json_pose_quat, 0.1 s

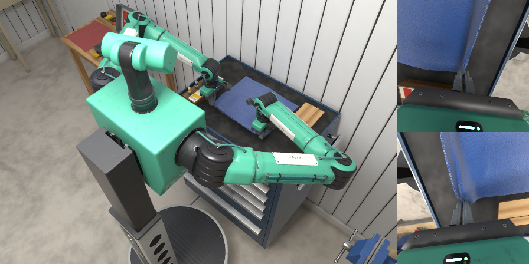R 482 -161 1004, 0 0 -100, 100 -1 0, 4. L 492 137 1004, 1 0 -100, -100 1 -1, 4. Base. Camera -299 -613 2175, 41 46 -79, 68 -73 -7
{"right": {"position": [0.482, -0.161, 1.004], "rotation": [0.000, 0.709, 0.705, 0.002], "gripper": 0.004}, "left": {"position": [0.492, 0.137, 1.004], "rotation": [0.003, -0.705, 0.709, -0.004], "gripper": 0.004}, "base": [0.000, 0.000, 0.000]}

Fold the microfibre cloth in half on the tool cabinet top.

{"right": {"position": [0.511, -0.161, 1.031], "rotation": [-0.008, 0.709, 0.705, -0.008], "gripper": 0.000}, "left": {"position": [0.519, 0.137, 1.031], "rotation": [-0.007, -0.705, 0.709, 0.005], "gripper": 0.000}}
